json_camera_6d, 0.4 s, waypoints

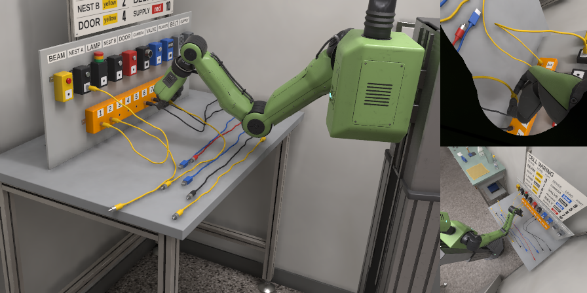R -160 -139 1659, -9 34 94, -74 61 -29, 2, tips 18 35 107, 18 59 108, 7 45 62, -10 43 55. Base. Camera 676, 6 -92 -40
{"arm": {"position": [-0.160, -0.139, 1.659], "rotation": [0.668, 0.718, -0.195, -0.739, 0.609, -0.289], "gripper": 0.002, "thumb": [0.018, 0.035, 0.107], "index": [0.018, 0.059, 0.108], "middle": [0.007, 0.045, 0.062], "ring": [-0.010, 0.043, 0.055]}, "base": [0.000, 0.000, 0.000]}

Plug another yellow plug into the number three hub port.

{"arm": {"position": [-0.179, -0.099, 1.626], "rotation": [0.823, 0.539, 0.180, -0.440, 0.804, -0.400], "gripper": 0.000, "thumb": [0.020, 0.053, 0.095], "index": [0.022, 0.042, 0.096], "middle": [0.007, 0.044, 0.063], "ring": [-0.010, 0.042, 0.056]}, "base": [0.000, 0.000, 0.000]}
